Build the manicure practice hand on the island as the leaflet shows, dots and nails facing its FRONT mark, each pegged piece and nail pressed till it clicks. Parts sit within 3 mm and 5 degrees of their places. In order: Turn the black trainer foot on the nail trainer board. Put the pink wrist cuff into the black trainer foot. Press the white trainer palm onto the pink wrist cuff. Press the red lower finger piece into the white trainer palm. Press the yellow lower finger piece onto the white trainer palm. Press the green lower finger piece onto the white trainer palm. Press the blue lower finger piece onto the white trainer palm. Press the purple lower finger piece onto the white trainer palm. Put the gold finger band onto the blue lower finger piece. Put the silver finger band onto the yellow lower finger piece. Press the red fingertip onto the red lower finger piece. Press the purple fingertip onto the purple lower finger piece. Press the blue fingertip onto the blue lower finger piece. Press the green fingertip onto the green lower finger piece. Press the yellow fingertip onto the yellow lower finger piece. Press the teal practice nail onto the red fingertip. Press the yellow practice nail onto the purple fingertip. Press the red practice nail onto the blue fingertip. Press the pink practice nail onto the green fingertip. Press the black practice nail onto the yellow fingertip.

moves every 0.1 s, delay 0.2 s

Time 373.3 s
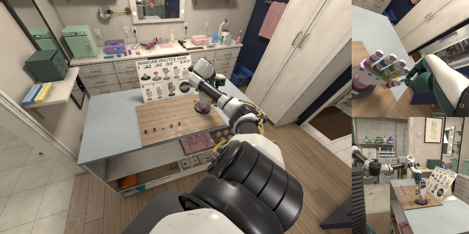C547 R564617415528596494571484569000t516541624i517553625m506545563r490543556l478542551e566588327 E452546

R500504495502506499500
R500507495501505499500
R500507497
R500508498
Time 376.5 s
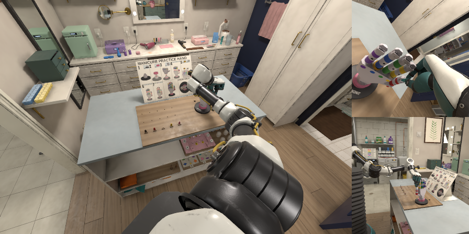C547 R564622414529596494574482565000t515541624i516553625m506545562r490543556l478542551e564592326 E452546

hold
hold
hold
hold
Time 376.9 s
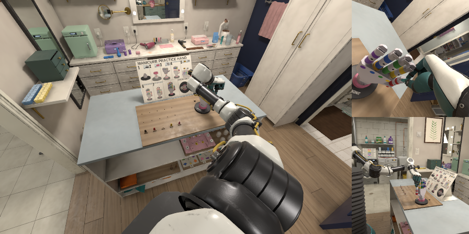C547 R564622413528596494574482565000t516541624i517553625m506545562r490543556l478542551e564592326 E452546

Rt502507497i501493497
Rt500502499i500498499
Rt500499500i500501500
Rt500497500i500503500
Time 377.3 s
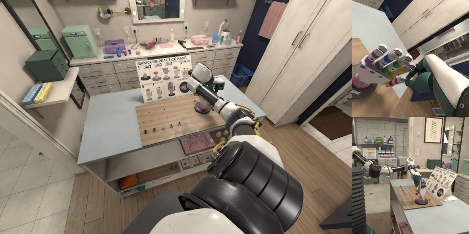C547 R564622413528596494574482565000t516541624i516553625m506545562r490543556l478542551e564592326 E452546

Rt500495500i499505500
Rt500494500i499507500m500499505r500498503l500499501
Rm500499504r500499503l501498505
Rm500499507r500498506l500499504
R499497499m500501504r500499504l500499503
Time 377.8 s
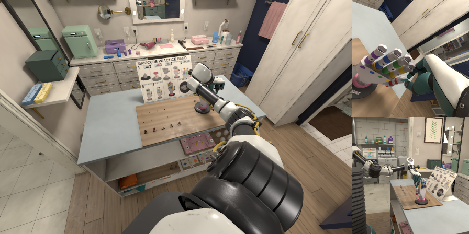C547 R564621414529596494574482565002t515535624i516559625m506544565r490542557l478541552e564592326 E452546

R499492499m500501504l500500502
R498486497500499500500m500500502r500500502
R491483490500494499500m500500502r500500502l501500502
R481486482499488498500m500500502r500500502
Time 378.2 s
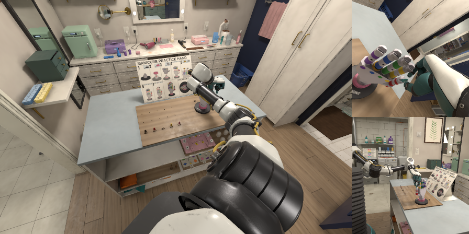C547 R564621414528596494574482565005t516533624i515562625m506545570r490541562l478540556e564592326 E452546

R469498473498484497500r500500502l500500502
R461511468498483497500r500500502l500500502
R456520467498483497500m500499501
R455522470498483498500
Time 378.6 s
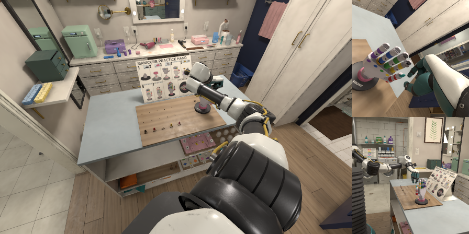C547 R555618407532595498562481576005t516533624i515562625m507545573r490541565l478539558e574585323 E452546

R454523473498483500500m500499501
R454523475499483502500
R454524477499481504500
R454524480499479506500
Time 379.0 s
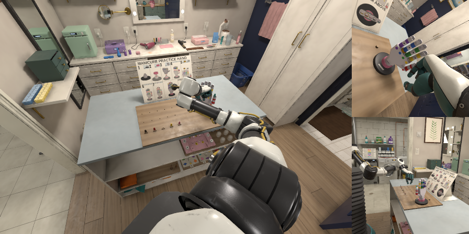C547 R541625397534594503545481587004t516533624i515562625m507544574r490541566l478539560e571597318 E452546

R453525482499477507500
R452525484500476507500
R452525486500476507500
R453525488499477507500
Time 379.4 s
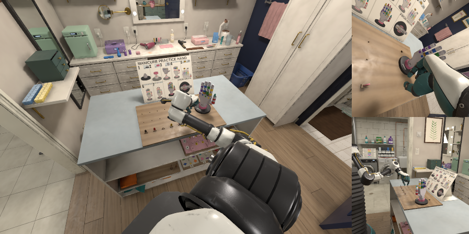C547 R520637389525596511516484597004t516533624i515562625m507543574r490541566l478539560e563614306 E452546

R456526489499480507500
R461525490500483506500
R474521493500487504500
R486516496500490503500
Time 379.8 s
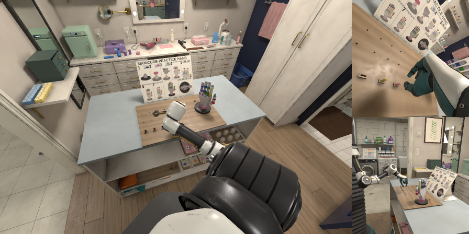C547 R504646385514598516491486599004t516533624i515562625m507543574r490541566l478539560e557621299 E452546

R496510499500494502500
hold
R500499499
hold
